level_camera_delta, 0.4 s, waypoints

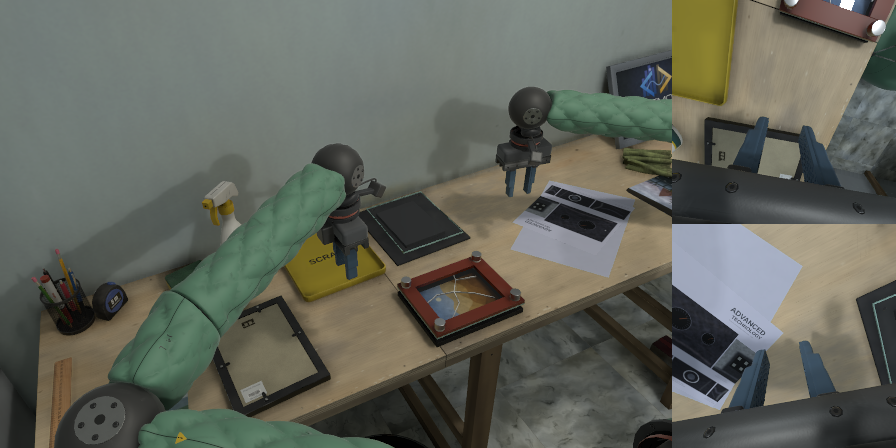R 369 734 1065, 0 100 0, -98 0 -19, 34. L -39 667 757, -1 100 0, 43 0 -90, 34. Camera 844, -5 60 80, 100 9 0

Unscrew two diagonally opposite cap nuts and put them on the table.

R456506446500515500500 L557529484500597499500
